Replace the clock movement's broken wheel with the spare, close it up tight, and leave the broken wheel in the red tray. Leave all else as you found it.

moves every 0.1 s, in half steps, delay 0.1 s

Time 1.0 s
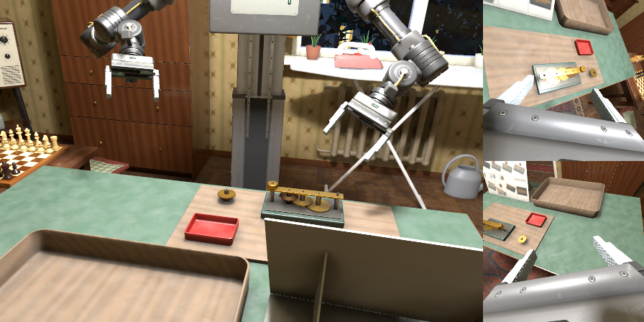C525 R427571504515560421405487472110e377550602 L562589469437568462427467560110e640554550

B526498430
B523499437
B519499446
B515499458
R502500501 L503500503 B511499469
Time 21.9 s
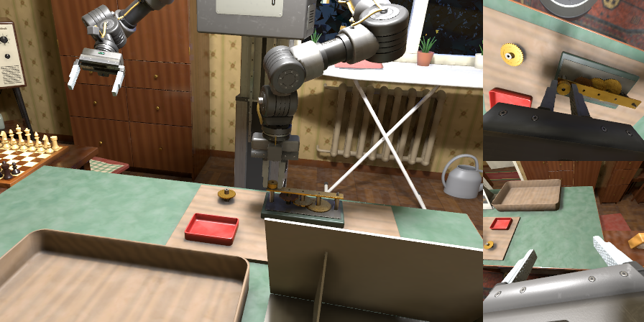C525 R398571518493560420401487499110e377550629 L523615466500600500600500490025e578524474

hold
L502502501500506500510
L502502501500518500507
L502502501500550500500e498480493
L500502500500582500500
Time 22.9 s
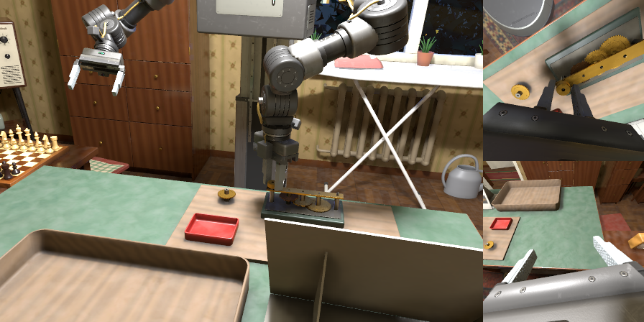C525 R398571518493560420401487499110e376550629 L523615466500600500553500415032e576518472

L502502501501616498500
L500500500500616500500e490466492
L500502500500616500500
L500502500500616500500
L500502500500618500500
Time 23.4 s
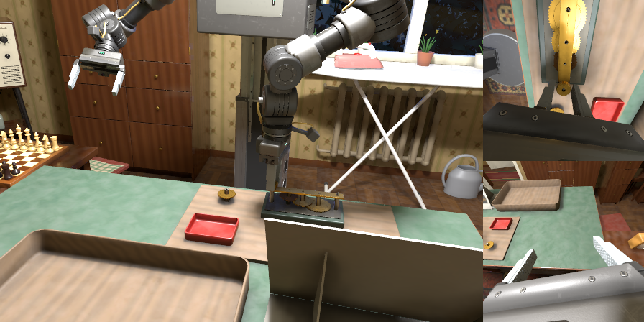C525 R398571518493560420401487499110e377550629 L523615466500600500456500410032e573512471

L501500498500616500500e483464494
L500502500500616500500
L500502500500616500500e492482498
L500502500500616500500e504498499
L502502501500616500500
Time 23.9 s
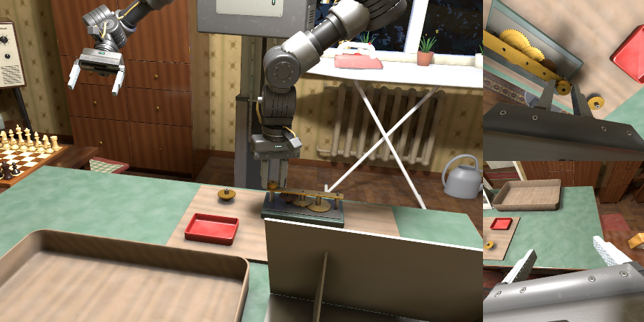C525 R398571518493560420401487499110e377550629 L522615466500600500400500492032e569506470

L502502501500616500500e504492499
L500502500500616500500e504492499
L500502500500616500500e506498500
L500502500500618500500
L500502500500618500500e506498500
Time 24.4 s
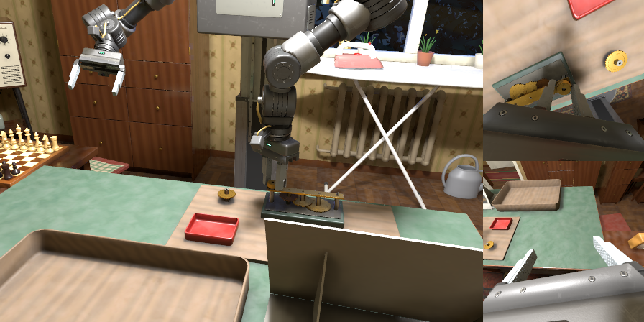C525 R398571518493560420401487499110e376550629 L523615466500600500441500581032e570507470

L500502500500618500500
L500504500500616500500e506498500
L499502497500616500500e504492499
L500502500500616500500e504498499
L501502498500618500500
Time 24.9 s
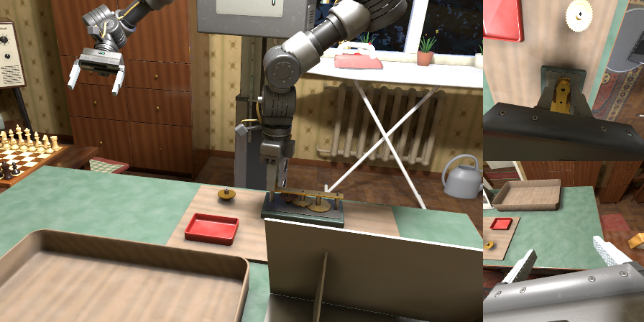C525 R398571518493560420401487499110e376550629 L523615466500600500539500592032e570507470

L500502500500608500487
L500502500500566500500
L500502500500514500500
L502502501500458500500
L502502501500418500500
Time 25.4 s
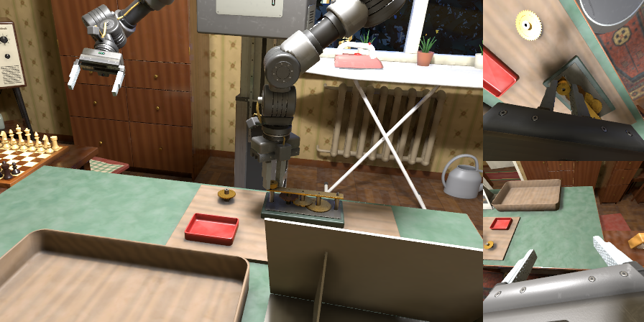C525 R398571518493560420401487499110e376550629 L523615466500600500589500546025e568505470

L500502500500394500493
L500502500500386500504
L500502500500384500500
L500502500500384500500
L500502500500384500500
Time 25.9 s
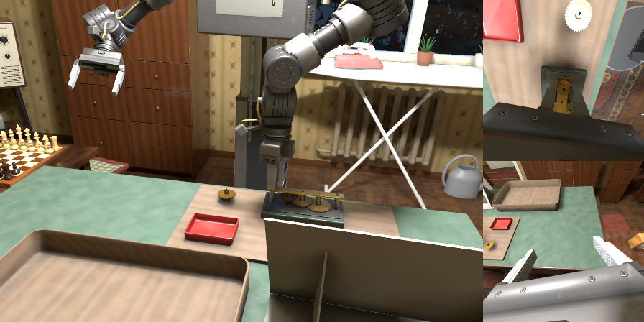C525 R398571518493560420401487499110e376550629 L523615466500600500522500598025e572511470

L500502500500384500500
L500502500500384500500
L500502500499384502500e513514504
L500502500499382502500
L500502500500382500500
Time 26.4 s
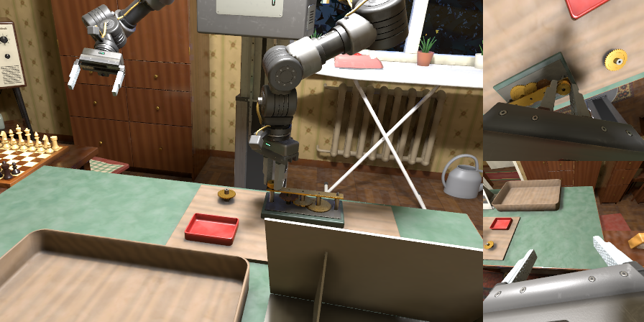C525 R398571518493560420401487499110e376550629 L523615466500600500428500569025e575517472

L500502500500384500500
L500502500500384500500
L500502500500384500500e506498500
L502502501500384500500
L502502501500384500500e505490497
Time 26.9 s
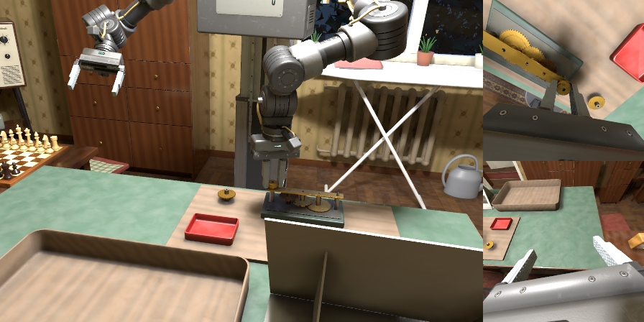C525 R398571518493560420401487499110e377550629 L523615466500600500404500473025e577522473

L502502501500382500500e501494498
L502502501500384500500e503496499
L502502501500384500500e503494499
L502502501500384500500e501494498
L502502501500384500500e499492497
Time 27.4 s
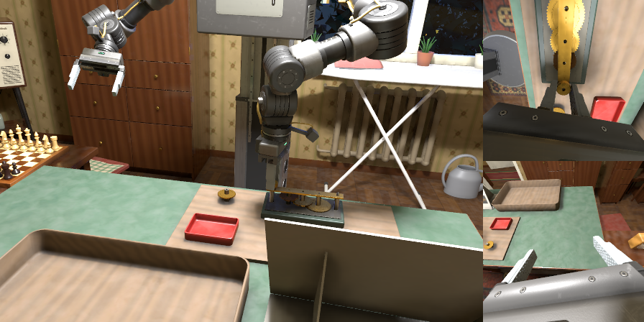C525 R398571518493560420401487499110e377550629 L522614466500600500473500404025e577522473

L502502501500382500500
L502502501500384500500e501492498
L502502501500382500500
L502502501500384500500e504504501
L502502501500384500500
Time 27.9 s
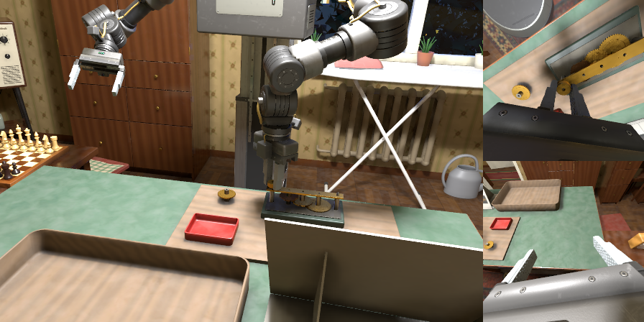C525 R398571518493560420401487499110e377550629 L522614466500600500568500427025e577522473

L502502501500392500500
L502502501500428500500
L502502501500470500500
hold
hold
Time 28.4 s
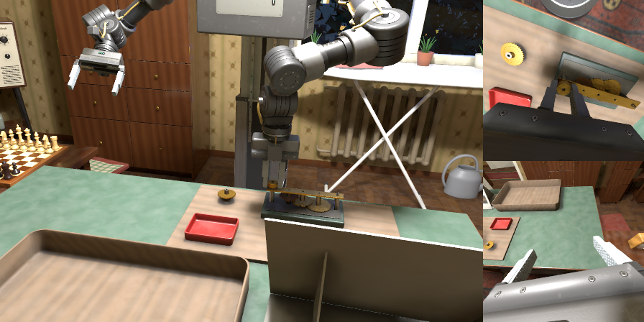C525 R398571518493560420401487499110e377550629 L523614466500600500600500491025e578526475

L502502501500508500510
L502502501500518500507
L502502501500550500500e498480493
L500502500500582500500
L498500499500606500500
